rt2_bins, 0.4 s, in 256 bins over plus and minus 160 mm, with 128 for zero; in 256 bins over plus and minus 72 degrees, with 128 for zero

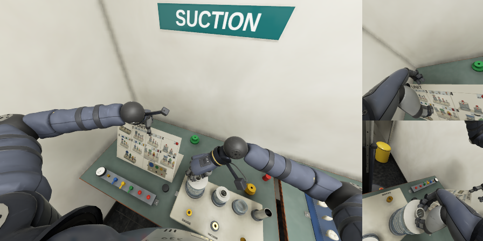R 317 -22 1001, 0 1 -100, -30 95 1, 22, tips 15 26 124, 24 63 126, 6 64 125, -10 43 56, -22 41 51. L 480 240 1082, 0 0 -100, -94 -34 0, 64, tips 15 -7 125, 24 -86 125, 6 -86 125, -10 -41 66, -21 -39 60. Base. Camera 129 15 1541, 67 13 -73, 19 -98 0

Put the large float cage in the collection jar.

0 128 128 121 129 129 129 235 128 128 128 128 128 128 128 128 128 128 128 128 128 128 128 128 128 128 128 128 128 86 128 128 128 128 128 128 128 128 128 128 128 128 128 128 128 128 128 128
